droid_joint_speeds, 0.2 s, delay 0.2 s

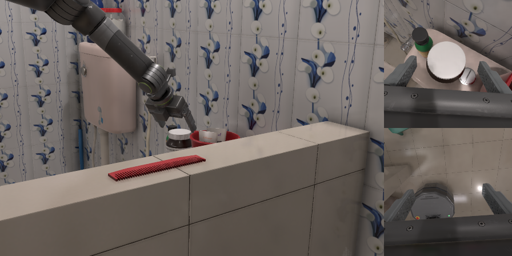R joints 48 11 67 13 -114 8, 640 -234 1019, 0 0 -100, 0 -100 0, 110. L joints -49 68 54 52 -32 -82, -70 872 909, -27 58 -77, 90 43 0, 100. Torso joints 836. Camera 1009 156 1244, -79 56 -26, 58 82 1

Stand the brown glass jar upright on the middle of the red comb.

[0.00, 0.00, 0.01, 0.00, 0.00, 0.00, 0.00, 0.04, -0.02, -0.05, 0.01, 0.01, -0.05, 0.09, 0.000]
